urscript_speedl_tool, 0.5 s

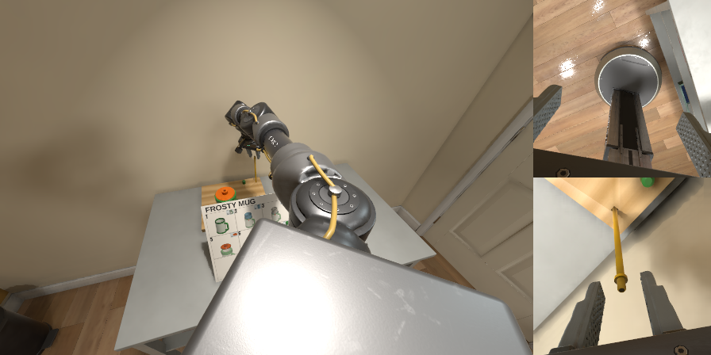R -63 557 835, 12 95 30, -93 0 37, 35. L -341 230 -89, 0 100 0, 39 0 92, 110. Base. Head -67 40. Camera 765, 0 65 76, 100 0 0

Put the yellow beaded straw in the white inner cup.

speedl(in_tool([0.000, 0.000, 0.002, 0.00, 0.00, 0.00]), a=5) # right
rq_move(254) # right
speedl(in_tool([0.000, 0.000, 0.000, 0.00, 0.00, 0.00]), a=5) # left
rq_move(0) # left
set_base([0.000, 0.000, 0.000])
set_head([0.00, 0.00])
